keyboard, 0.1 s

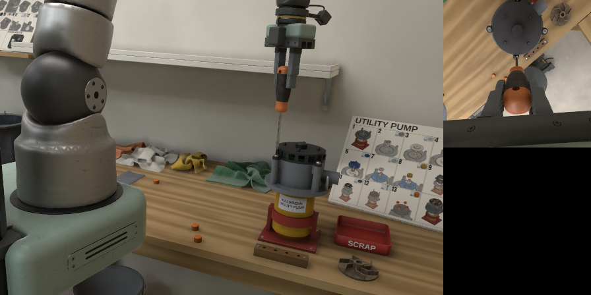R 144 59 840, 0 100 -1, 52 -1 -86, 31. Base. Camera 448, 2 25 97, 100 -7 0

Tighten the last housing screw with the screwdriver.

> s1 e13 x9
